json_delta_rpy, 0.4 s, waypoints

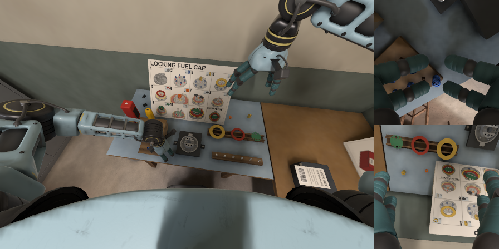R 428 -205 337, 0 0 -100, 0 100 0, 112, tips 19 -66 131, 19 66 131, -19 66 131, -19 -66 131. L 324 119 9, 0 0 -100, -74 -67 0, 15, tips 19 16 109, 19 -16 109, -19 -16 109, -19 16 109. Base. Head 0 60. Camera 120 -1 635, 50 0 -87, 0 -100 0

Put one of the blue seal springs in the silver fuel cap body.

{"right": {"position": {"x": 0.3, "y": 0.3, "z": -0.1}, "rotation": {"roll": 0.0, "pitch": -0.1, "yaw": 0.0}, "thumb": {"thumb_x": 0.0, "thumb_y": 0.1, "thumb_z": 0.0}, "ring": {"ring_x": 0.0, "ring_y": 0.1, "ring_z": 0.0}}, "left": {"position": {"x": -0.4, "y": 0.6, "z": -1.3}, "rotation": {"roll": 0.2, "pitch": -0.3, "yaw": 0.4}, "grip": 0.05, "thumb": {"thumb_x": 0.0, "thumb_y": -5.0, "thumb_z": 0.0}, "index": {"index_x": 0.0, "index_y": 5.0, "index_z": 0.0}, "middle": {"middle_x": 0.0, "middle_y": 5.0, "middle_z": 0.0}, "ring": {"ring_x": 0.0, "ring_y": -5.0, "ring_z": 0.0}}, "base": {"forward": -0.4, "left": -0.1, "turn_left": 0.0}}
